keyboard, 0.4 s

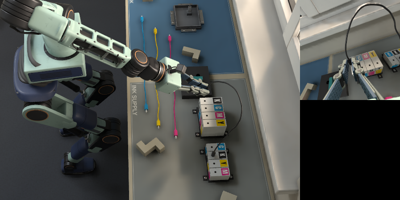R 178 1118 754, 80 60 8, 4 7 -100, 11. Base. Camera 1275, 0 84 54, 100 0 0

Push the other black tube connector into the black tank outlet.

> f32 s1 k2 x11
